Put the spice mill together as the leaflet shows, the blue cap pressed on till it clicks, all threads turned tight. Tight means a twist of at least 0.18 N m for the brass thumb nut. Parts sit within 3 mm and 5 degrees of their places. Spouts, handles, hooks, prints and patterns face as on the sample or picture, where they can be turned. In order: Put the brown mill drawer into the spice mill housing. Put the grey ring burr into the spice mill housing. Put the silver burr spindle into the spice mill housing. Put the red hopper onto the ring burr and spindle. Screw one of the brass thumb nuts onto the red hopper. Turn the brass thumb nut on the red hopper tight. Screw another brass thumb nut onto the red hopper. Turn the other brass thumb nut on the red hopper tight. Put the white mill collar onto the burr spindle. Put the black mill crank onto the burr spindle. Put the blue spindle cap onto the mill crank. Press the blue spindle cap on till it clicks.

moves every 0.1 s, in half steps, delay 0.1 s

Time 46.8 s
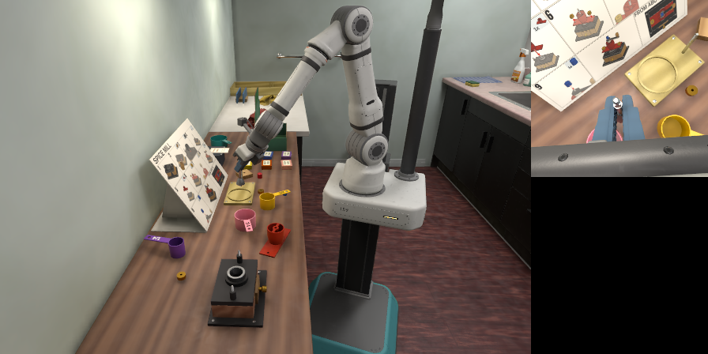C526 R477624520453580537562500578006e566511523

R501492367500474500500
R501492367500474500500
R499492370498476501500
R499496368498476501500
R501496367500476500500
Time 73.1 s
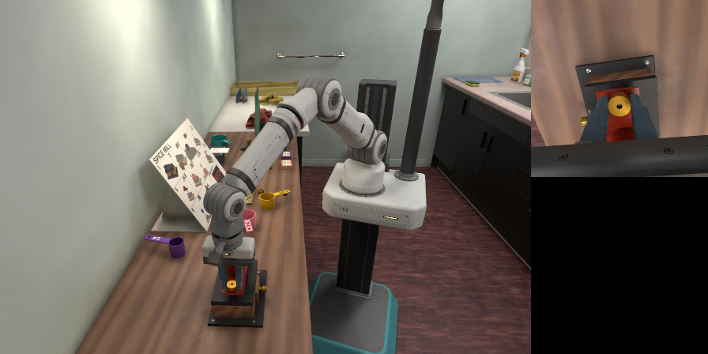C526 R479647407500600500403500523024e536550470

hold
R500498500500504500500
hold
hold
R500498500500488500507
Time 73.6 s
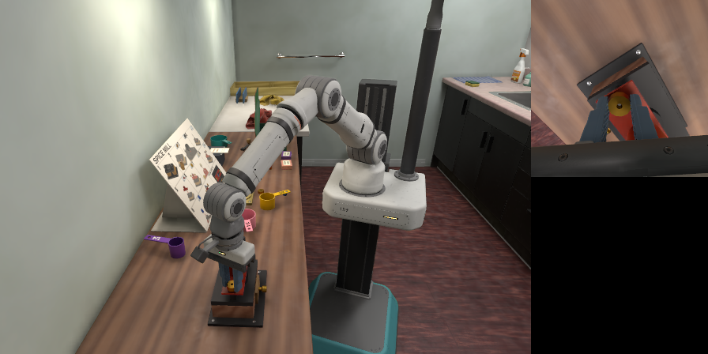C526 R479647407500600500414500552024e536550470

R500498500500470500500
R500498500500434500500
R501500502500400500500
R501500502500386500500
R500500500500382500500
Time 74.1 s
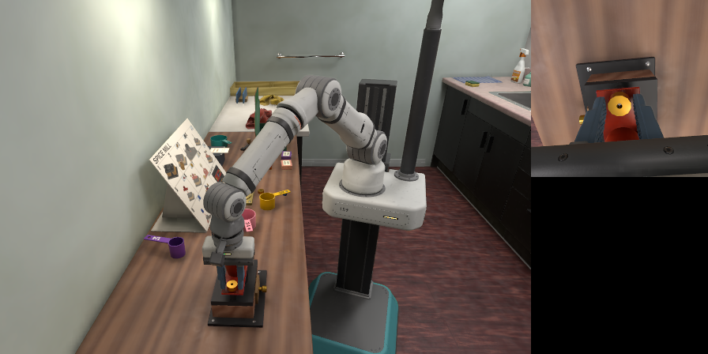C526 R479646407500600500400500496031e536549470

R500500500499382498500
R500500500499382498500
R501498502500382500500
R501498502500382500500
R500500500500382500500
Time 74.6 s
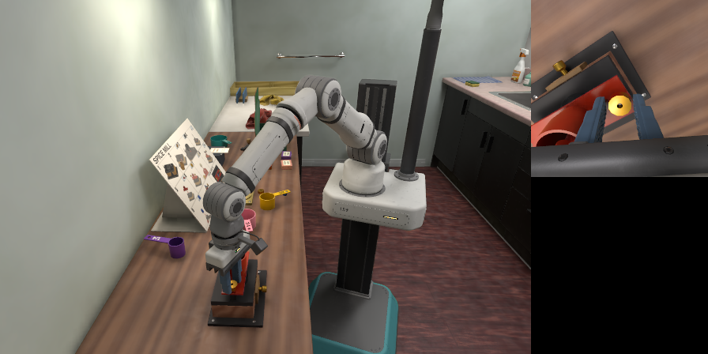C526 R480646407500600500460500408031e536550471

R500500500500382500500
R500500500500382500500
R500498500500382500500
R500500500500382500500
R500500500500382500500
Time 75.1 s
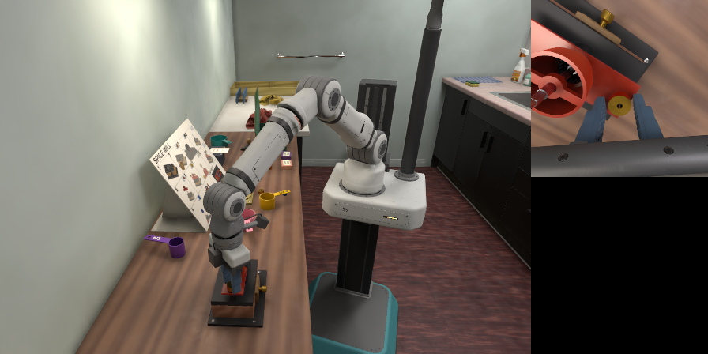C526 R479646407500600500565500424031e536550470

R500500500500382500500
R500500500500382500500
R501500502500380500500
R501498502500380500500
R500498500500382500500
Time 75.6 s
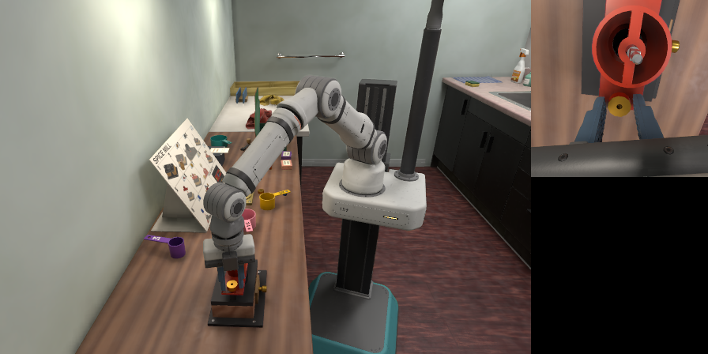C526 R480647407500600500597500525031e536550470

R500500500500382500500
R500500500500382500500
R500498500500382500500
R500498500499382498500
R500500500499382498500
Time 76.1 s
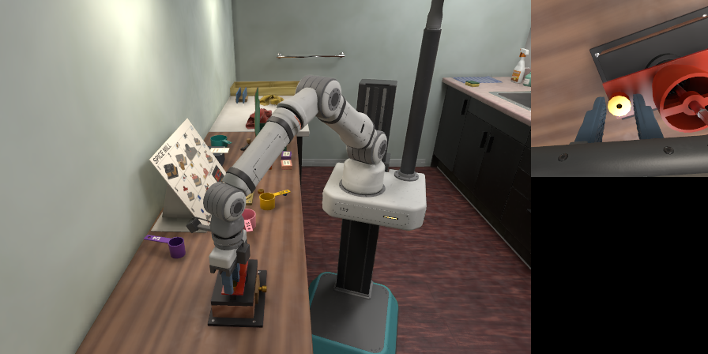C526 R479646407500600500519500598031e536550470

R501500502500382500500
R501500502500392500491
hold
R500500500498504501500
R500500500500560500500
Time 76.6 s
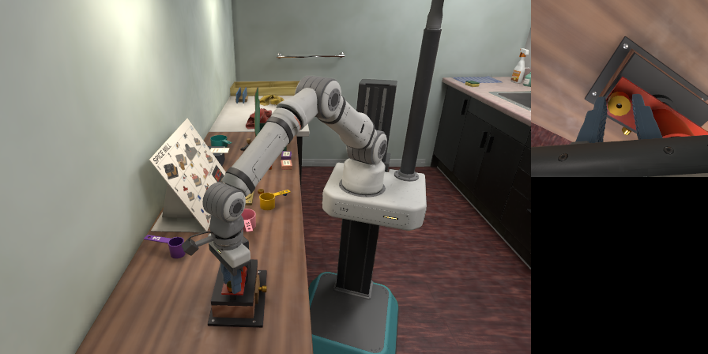C526 R479646407500600500443500583026e536550470

R500500500500600500500
R500500500500616500500
R500500500500618500495
R500500500500618500500
R501500502500618500500
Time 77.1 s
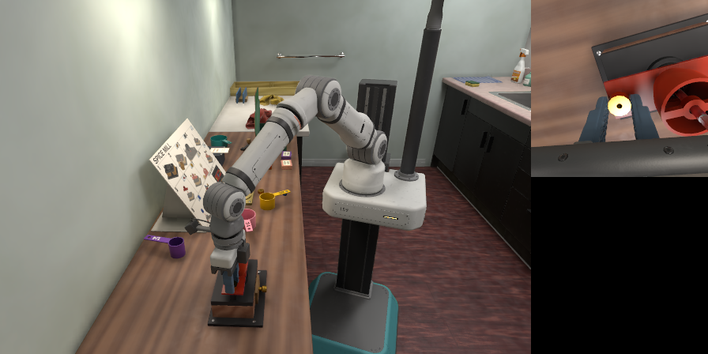C526 R479646407500600500535500594025e536550470

R501500502502618499500
R501500502502620499500
R501498502502620499500
R501498502500618500500
R501498502500618500500
